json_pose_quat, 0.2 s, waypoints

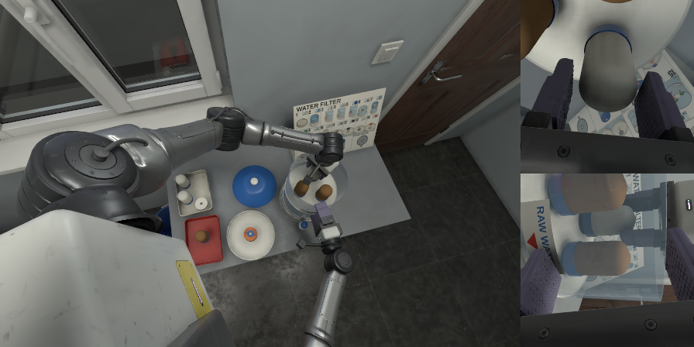R 445 85 1033, 27 95 -17, 5 17 98, 94. L 536 221 1034, 0 0 -100, -20 98 0, 56. Base. Head 60 69. Camera 188 49 1819, 18 31 -93, 87 -50 0
{"right": {"position": [0.445, 0.085, 1.033], "rotation": [0.088, 0.106, 0.759, 0.637], "gripper": 0.094}, "left": {"position": [0.536, 0.221, 1.034], "rotation": [0.001, 0.099, -0.995, 0.000], "gripper": 0.056}, "base": [0.000, 0.000, 0.000], "head": [1.051, 1.201]}

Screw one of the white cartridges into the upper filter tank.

{"right": {"position": [0.443, 0.083, 1.027], "rotation": [0.089, 0.106, 0.765, 0.629]}, "left": {"position": [0.535, 0.222, 1.033], "rotation": [0.001, 0.353, -0.936, 0.000]}, "head": [1.049, 1.200]}
